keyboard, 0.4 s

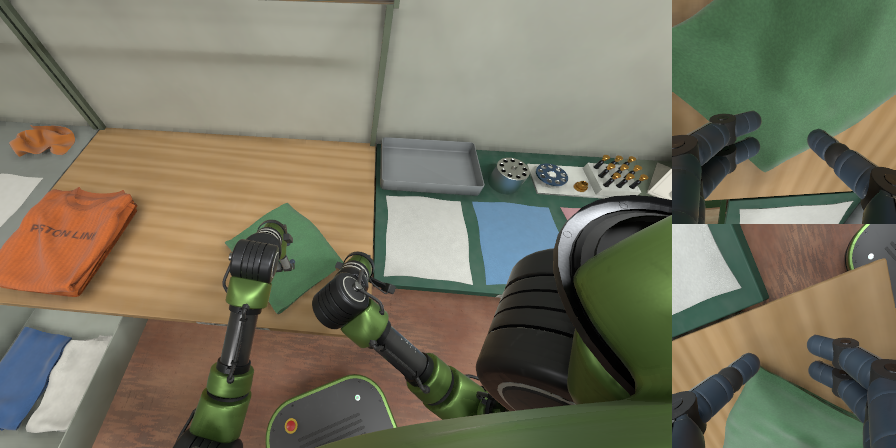R 55 693 294, 10 96 25, -36 27 -89, 37, tips 0 -28 146, 12 26 147, -12 27 147. L -131 693 376, 11 96 26, -8 -25 97, 37, tips 0 28 146, 12 -26 147, -12 -26 147. Base. Head -20 56. Camera 1602, 0 83 56, 100 0 0

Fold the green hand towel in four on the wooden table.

B -10 -53 3.4
